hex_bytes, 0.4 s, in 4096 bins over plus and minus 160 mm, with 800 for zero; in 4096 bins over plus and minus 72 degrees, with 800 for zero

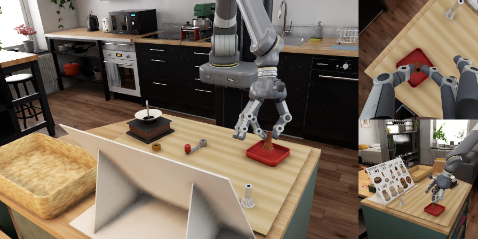R 261 438 838, -2 92 -39, -100 -5 -7, 12, tips 0 -20 175, 30 95 176, 0 16 177, -30 97 176. Base. Camera 534, -2 41 91, 100 6 0

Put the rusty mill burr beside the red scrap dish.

7D97F1862800800800FFF800800800800800800800800800800800800800800800
